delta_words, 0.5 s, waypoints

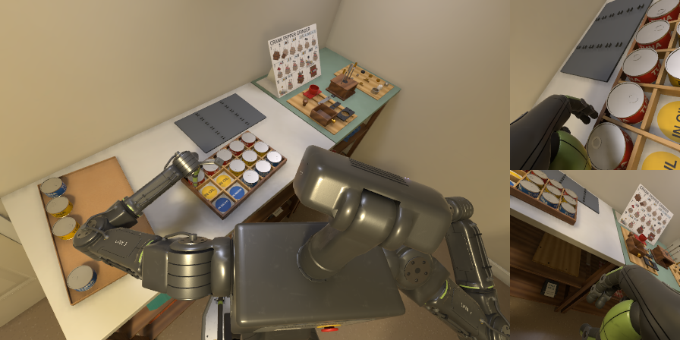R 537 706 404, -5 100 7, -44 -8 89, 28, tips 15 25 124, 24 68 125, 6 69 125, -10 40 66, -22 39 59. L -145 792 554, 0 100 0, 20 0 -98, 83, tips 15 2 124, 24 -95 125, 6 -96 125, -10 -42 63, -21 -39 58. Base. Camera 851, 9 80 60, 99 -12 0

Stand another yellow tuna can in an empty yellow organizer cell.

R right 0 open 1t500500500i500500500m500500500r500500500l500500500 L left 92 up 21 near 53 tipaway 0 close 1t500500500i500500500m500500500r500501502l500500501 B500500500
